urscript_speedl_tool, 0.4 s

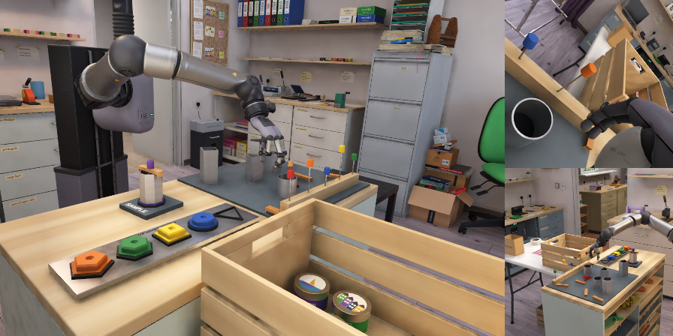R 58 235 862, 0 100 0, 59 0 -81, 45, tips 13 11 104, 20 68 105, 5 68 105, -8 34 55. Base. Camera 340, 1 28 96, 100 -5 0

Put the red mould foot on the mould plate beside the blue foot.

speedl(in_tool([0.198, -0.062, 0.060, 0.00, 0.00, -0.09]), a=5)
rq_move(112)
set_thumb([0.000, 0.000, 0.000])
set_index([0.000, 0.000, 0.000])
set_middle([0.000, 0.000, 0.000])
set_ring([0.000, 0.000, 0.000])
set_base([0.000, 0.000, 0.000])
